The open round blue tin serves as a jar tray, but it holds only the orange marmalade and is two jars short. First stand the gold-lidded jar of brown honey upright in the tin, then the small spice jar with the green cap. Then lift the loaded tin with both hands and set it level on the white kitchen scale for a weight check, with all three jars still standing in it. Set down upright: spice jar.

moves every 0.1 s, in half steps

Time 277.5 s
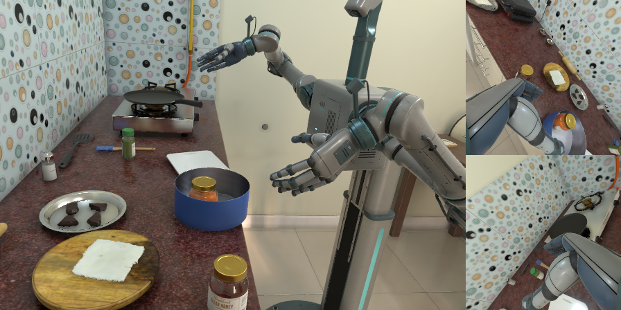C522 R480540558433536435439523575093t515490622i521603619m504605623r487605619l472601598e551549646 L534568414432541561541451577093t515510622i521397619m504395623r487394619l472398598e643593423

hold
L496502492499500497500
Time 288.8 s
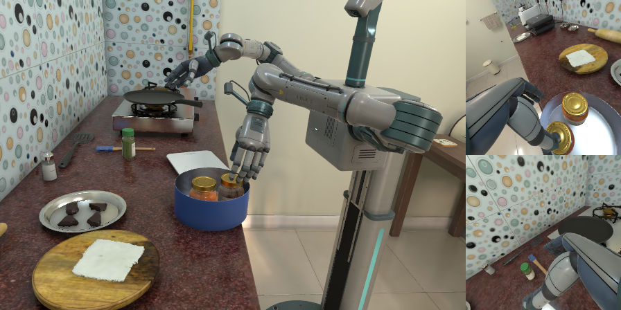C522 R453561548452567443430510570093t515490622i521603619m504605623r487605619l472602598e537539632 L508588444470595514490483598074t515497622i521408622m504408623r487408619l472407603e592547415

R432546476528486487500 L504496461520472497500
R433546475529486485500 L502498460520472497500
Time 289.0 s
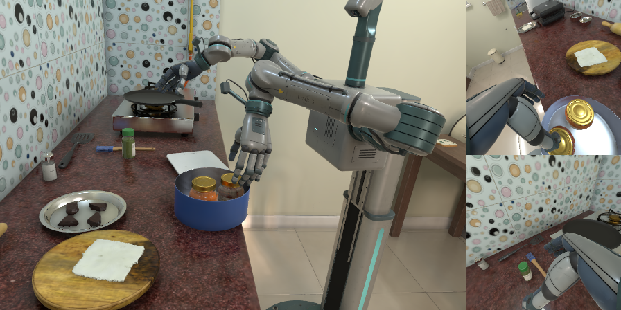C522 R445567546459575448426506568093t515490622i521603619m504605623r487605619l472602598e532537626 L509587440470594518479475595074t515497622i521408622m504408623r487408619l472407603e593548414

R431548474529486485500 L503500458521472495500
R429552473528486487500 L505504457521472495500
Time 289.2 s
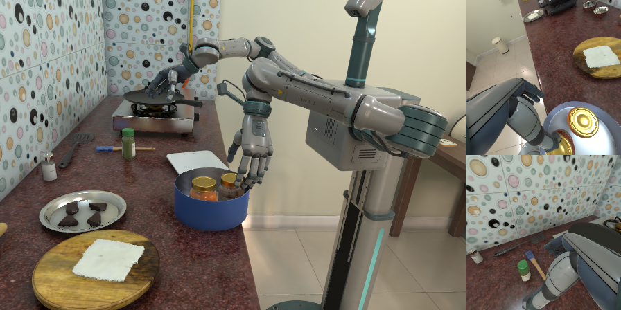C522 R438572543466583455423503564093t515490622i521603619m504605623r487605619l472602598e527535618 L509587436469593522468468589074t515497622i521408622m504408623r487408619l472407603e594549414

R427556473526488486500 L505510457518476496500
R427558473524488488500 L504514461516480497500e507524492
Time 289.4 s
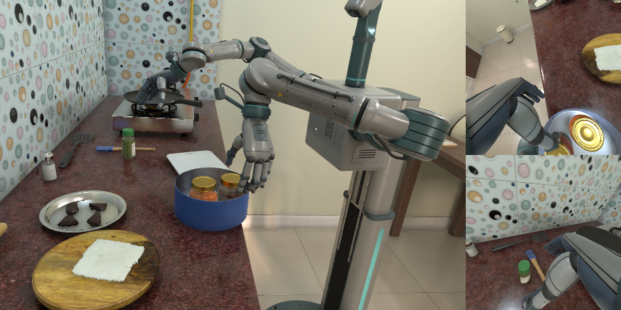C522 R430579541473589463420501560093t515490622i521603619m504605623r487605619l472602598e522535609 L510588431468591526460462583074t515497622i521408622m504408623r487408619l472407603e595550413

R434558475521490491500 L503518469511486500500e507520494
R446556480517494494500 L502520477504492500500e506512496
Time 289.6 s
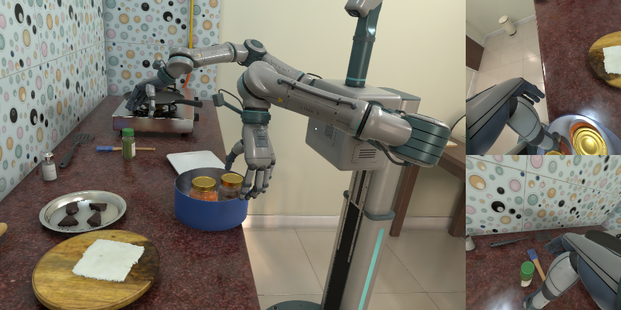C522 R423585538478593469418500557093t515490622i521603619m504605623r487605619l472602598e517538600 L510590428467590528455459579074t515497622i521408622m504408623r487408619l472407603e596553412

R462542488 L502510490
R475528493502498501500
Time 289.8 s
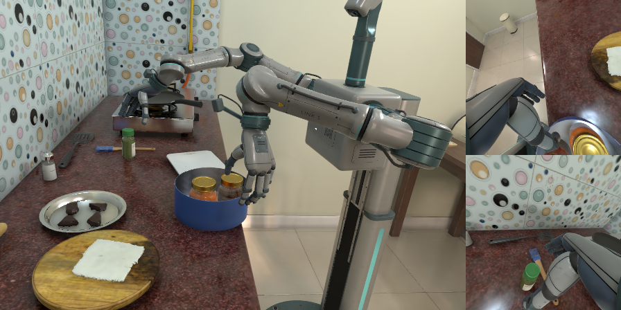C522 R419591536480594473417499556093t515490622i521603619m504605623r487605619l472602598e515541594 L510592426467590528453458578074t515497622i521408622m504408623r487408619l472407603e597553412

R488514498 L502498501
L500498500
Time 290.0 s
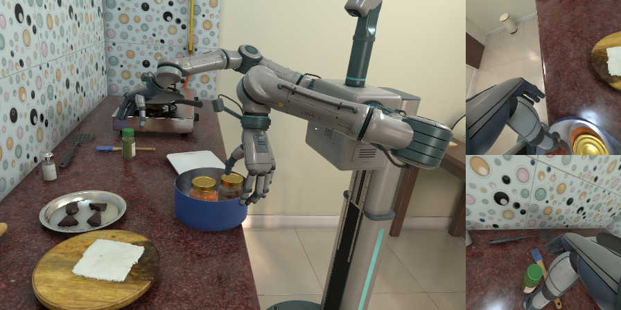C522 R417593536480594472417499555093t515490622i521603619m504605623r487605619l472602598e514542593 L510592426467590528454459578074t515497622i521408622m504408623r487408619l472407603e597553412

hold
hold
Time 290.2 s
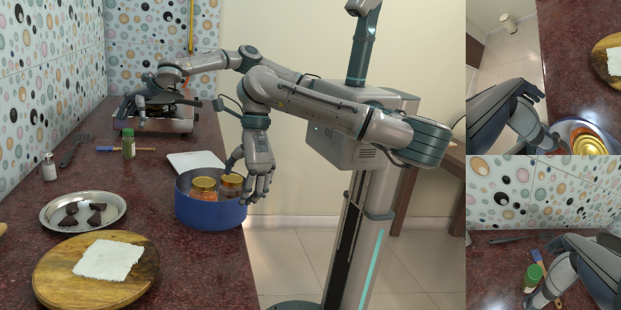C522 R417592536480594472417499555093t515490622i521603619m504605623r487605619l472602598e514542593 L510592426467590528454459578074t515497622i521408622m504408623r487408619l472407603e597553412

R496516499t500506500i500495502m500494500r500494500l500496502
R493534495500502500500t500512500i500489503m500488500r500488500l500492504
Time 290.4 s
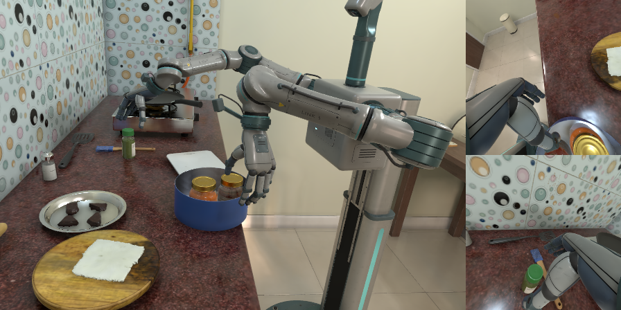C522 R417594536480594472417498555093t515491622i521602619m504604623r487604620l472601599e514543593 L510592426467590528454459578074t515497622i521408622m504408623r487408619l472407603e597553412

R493542495t500511500i500489503m500488500r500489500
R495542496t500511500i500490502m500488500r500490500l500495503
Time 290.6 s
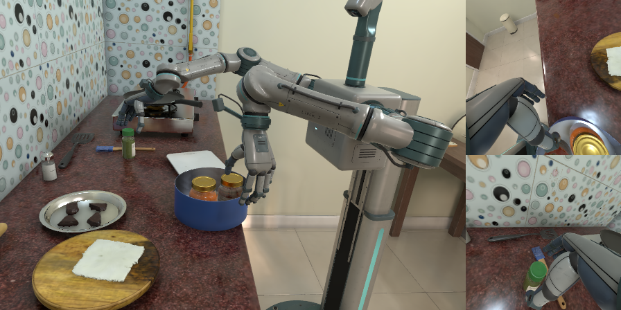C522 R416598535480594473417498556079t515500622i521594622m504595623r488595620l472595602e513545592 L510592426467590528454459578074t515497622i521408622m504408623r487408619l472407603e597553412

R499532497t500512500i500490501m500488500r500489500l501494502
R500518500t500511500i500488501m500488500r500489500l501493503
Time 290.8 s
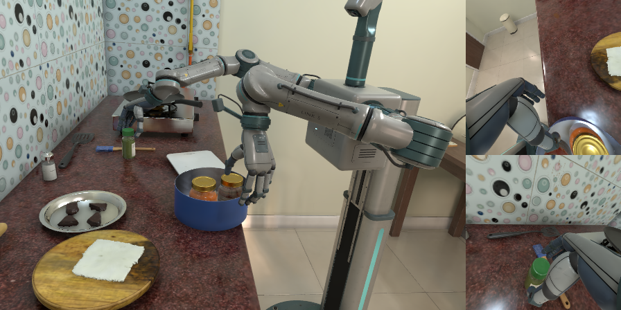C522 R416602535480594473417499556067t515506622i521588623m504588623r488589620l472592603e512546591 L510592426467590528454459578074t515497622i521408622m504408623r487408619l472407603e597553412

R500508500t500508500i500486500m500488500r500490500l500492503
Rt500506500i500487500m500488500r500489500l500494502
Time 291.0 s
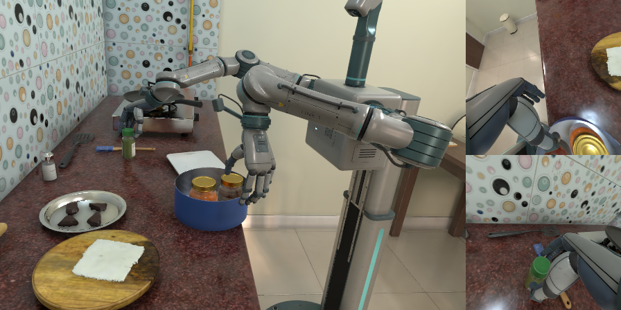C522 R416603535480594472417498556053t515512622i521580623m504580623r488582620l472587605e512547591 L510592426467590528454459578074t515497622i521408622m504408623r487408619l472407603e597553412

Rt500505500i500490500m500488500r500488500l500490502
Rt500505500i500495500m500494500r500488500l500489502
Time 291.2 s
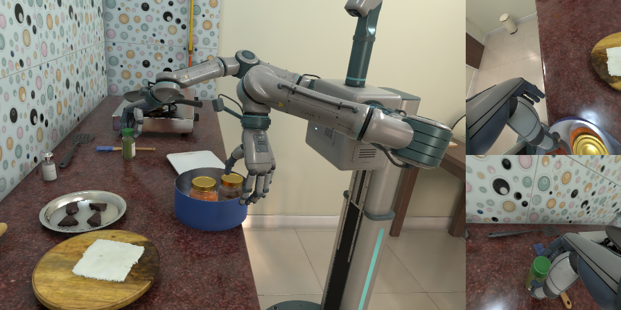C522 R416603535480594472417498556042t515516622i521573623m504572623r488575620l472583606e512547591 L510592426467590528454459578074t515497622i521408622m504408623r487408619l472407603e597553412

Rt500506500i500495500m500494500r500493499l500490502
Rt500507500i500495500r500496500l500491501
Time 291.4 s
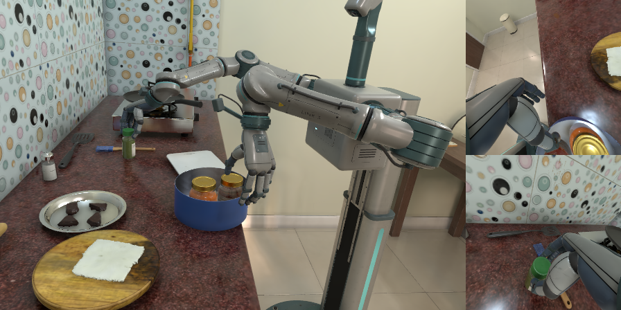C522 R416603535480594472417498556036t515519622i521570623m504569623r488569620l472575608e512547591 L510592426467590528454459578074t515497622i521408622m504408623r487408619l472407603e597553412

Rt500508500
Rt501509498i500494499m500497499r500495500l500492500
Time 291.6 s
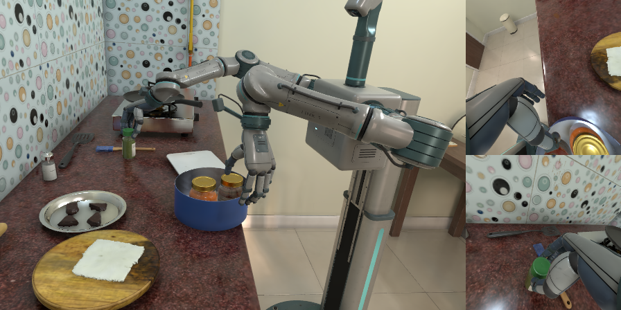C522 R416603535480594472417498556034t515520623i521569623m504568623r488568620l472571608e512547591 L510592426467590528454459578074t515497622i521408622m504408623r487408619l472407603e597553412

Rt502523492i499486497m500493497
Rt503531488i499481495m500490496
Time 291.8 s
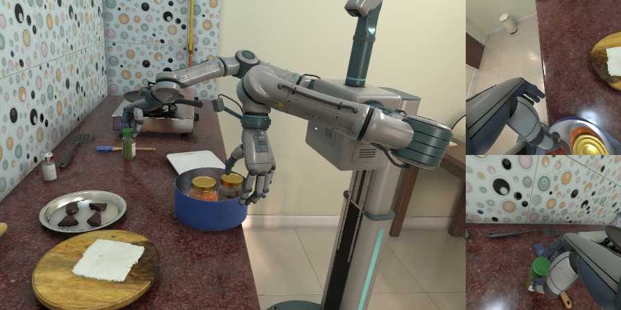C522 R416603535480594472417499556032t515521622i521569623m504568623r488564620l472566608e512547591 L510592426467590528454459578074t515497622i521408622m504408623r487408619l472407603e597553412

Rt503527490i499484496m500492497
Rt502525492i499482496m501490497r500496500l501496500
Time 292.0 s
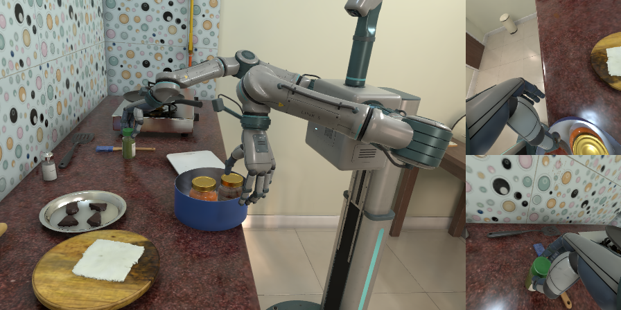C522 R416603535480594472417499556031t515523622i521569623m503567623r488563619l472565608e512547591 L510592426467590528454459578074t515497622i521408622m504408623r487408619l472407603e597553412

R500488500
R500472500t502523492i499483496
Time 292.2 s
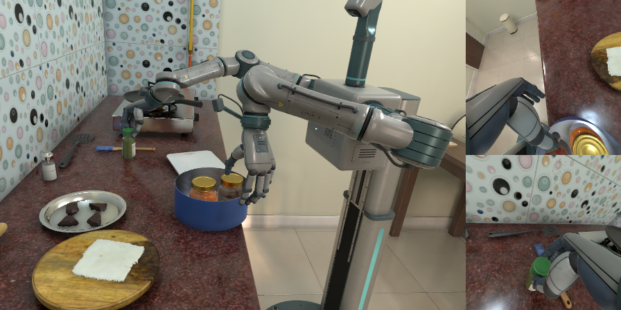C522 R416603535480594472417499556031t515522622i521569623m504567623r488560619l473562608e512546591 L510592426467590528454459578074t515497622i521408622m504408623r487408619l472407603e597553412

R503446499t502521494i499485497m500491498l500499500
R507422494502498501500t502518495i499487497m500492498
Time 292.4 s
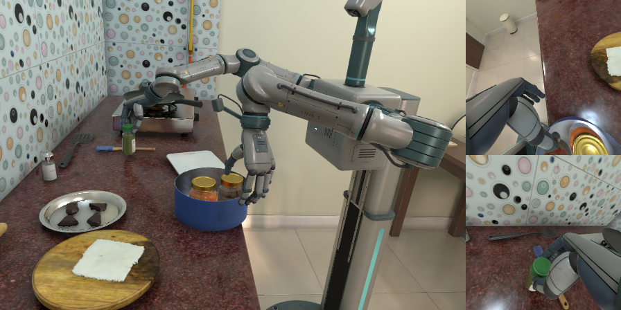C522 R416598535480594472417498556031t515521622i521568623m504566623r488559619l473561608e513544591 L510592426467590528454459578074t515497622i521408622m504408623r487408619l472407603e597553412

R522412482502490501500t502517496i499488498m500494498
R537414465500482500500t501515496i500490498
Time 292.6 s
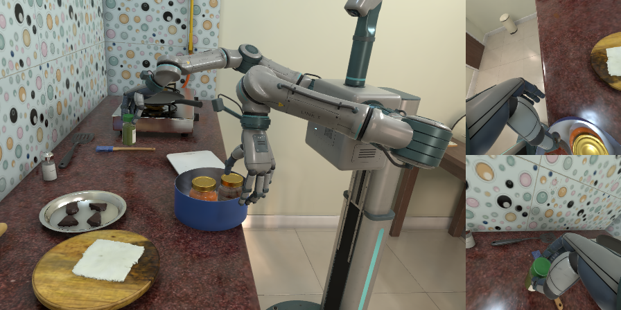C522 R418588533480594473415498553031t515521622i521568623m503566623r488559619l473561608e514540591 L510592426467590528454459578074t515497622i521408622m504408623r487408619l472407603e597553412

R553426451500476500500t501513497i500491498m501495498
R566446437500472500500t501512498m501496499
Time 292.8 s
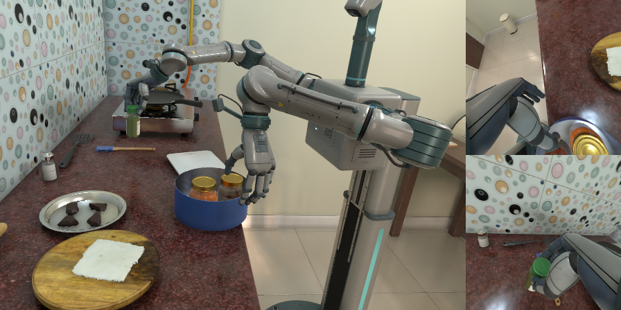C522 R423579528482594471411497546031t515520622i521568623m503566623r488559619l473561608e517536592 L510592426467590528454459578074t515497622i521408622m504408623r487408619l472407603e597553412

R573468431501470498500
R574480428503468499500t502516496i499491499m500495499
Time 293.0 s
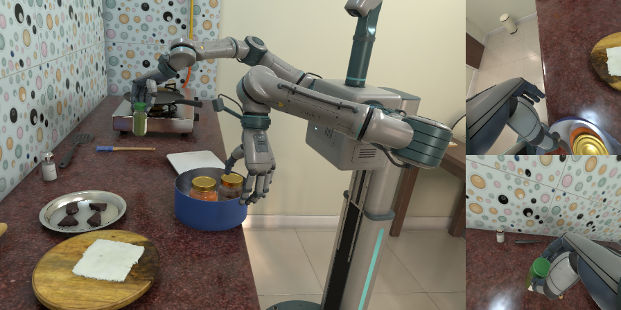C522 R432576520486594469406498535032t514520623i522567623m504566623r488559619l473561608e518533593 L510592426467590528454459578074t515497622i521408622m504408623r487408619l472407603e597553412

R574490428503466499500t502519495i499490498m500495498
R578496425500464500500t502517496i499490498
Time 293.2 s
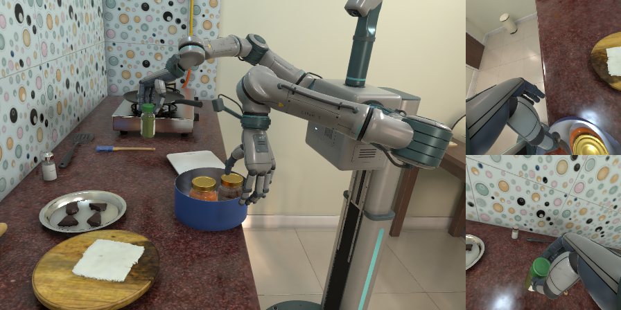C522 R440575512490595469403497523032t515520622i521568623m503566624r488559619l473561608e519532594 L510592426467590528454459578074t515497622i521408622m504408623r487408619l472407603e597553412

R578500425500464500500t501511498i499493499m501496499
R578500425501464498500t501510498
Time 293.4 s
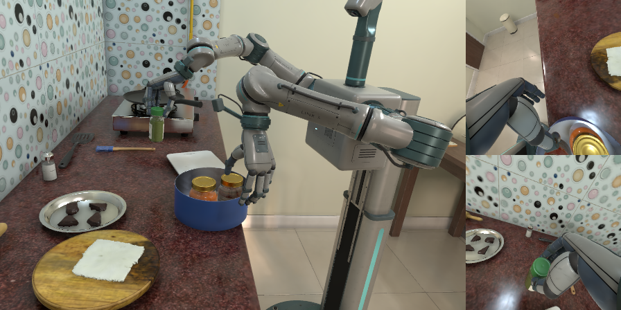C522 R449575503494595468401497510032t515520622i521568623m504566623r488559619l473561608e519531593 L510592426467590528454459578074t515497622i521408622m504408623r487408619l472407603e597553412

R575500426501464498500t502512497i500492498
R577500426501464498500t501509498i500494499m500497499
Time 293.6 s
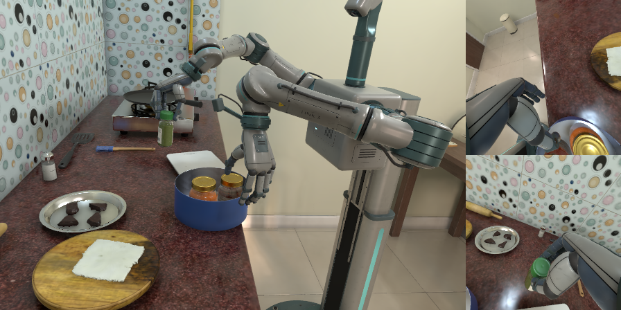C522 R457574495499595468400497496032t515520622i521568623m504566624r488559619l473561608e519531592 L510592426467590528454459578074t515497622i521408622m504408623r487408619l472407603e597553412

R578500425500466500500t501509498
R577498426500468500500t501511498i499493499e493506472
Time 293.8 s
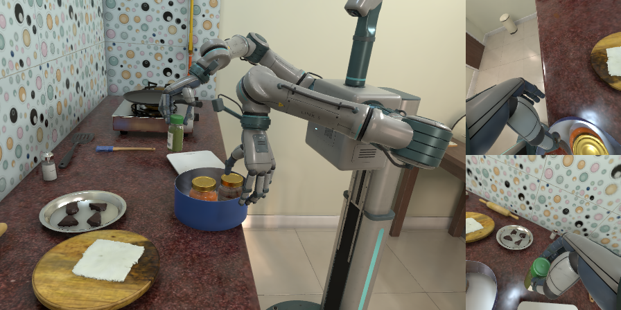C522 R466575487503595469401497483032t515520622i521568623m504566624r488559619l473561608e519531589 L510592426467590528454459578074t515497622i521408622m504408623r487408619l472407603e597553412

R578498425501470498500t502515496i499491498m500495498
R575500426501472498500
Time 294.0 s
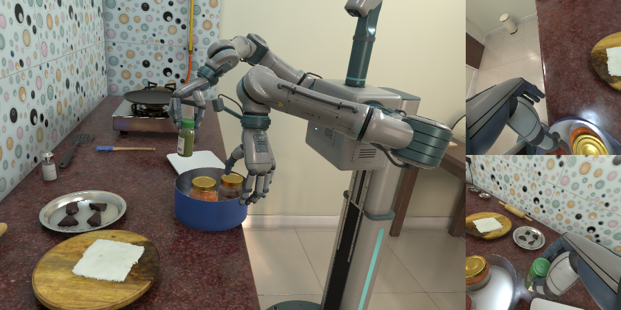C522 R475574479507595470404498472032t515520622i521568623m504566623r488559619l473561608e518531585 L510592426467590528454459578074t515497622i521408622m504408623r487408619l472407603e597553412

R574502429500476500500t502514497
R567506435500482500500t502517496i500490498m501495498
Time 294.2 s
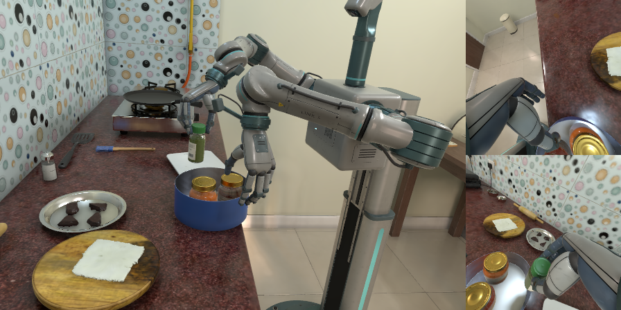C522 R483575471509595471407498463032t515520622i521568623m503566623r488559619l473561608e519531580 L510592426467590528454459578074t515497622i521408622m504408623r487408619l472407603e597553412

R553510451t502519495i500489498m501494498
R536510467t501520495i499488498
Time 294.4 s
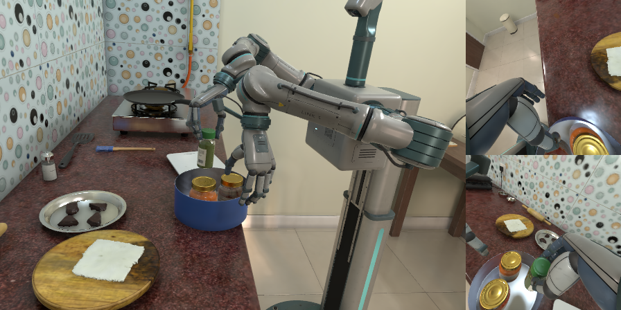C522 R488576466511595472409498459031t515520622i521568623m504566623r488559619l473561608e519531576 L510592426467590528454459578074t515497622i521408622m504408623r487408619l472407603e597553412

R517508483
R504502495t501519495
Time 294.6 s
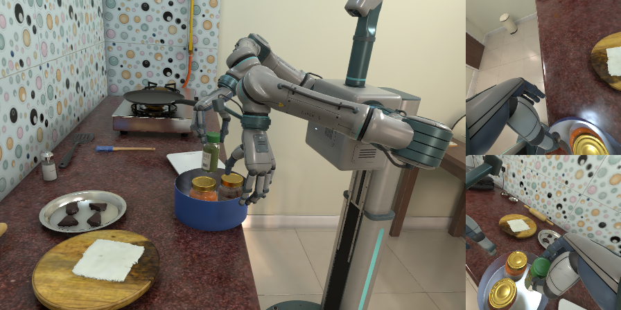C522 R491577463511595471409498459031t515521622i521568623m504566623r488559619l473561608e519531574 L510592426467590528454459578074t515497622i521408622m504408623r487408619l472407603e597553412

R500500500498498499500t502517496i499489498
Rt502516496i500490498m500495498
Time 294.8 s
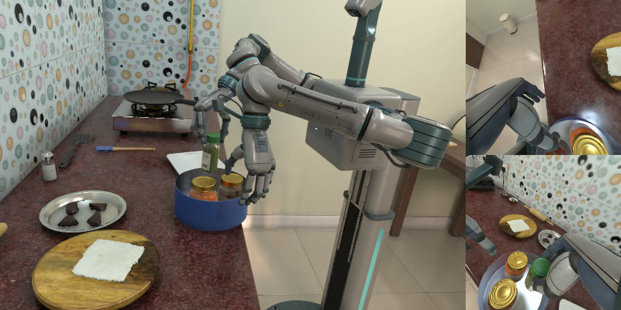C522 R491577462511595471409498459031t514520622i521568623m504566623r488559619l473561608e519531574 L510592426467590528454459578074t515497622i521408622m504408623r487408619l472407603e597553412

R502500501500500500500t502515496i500491498
Rt502514497
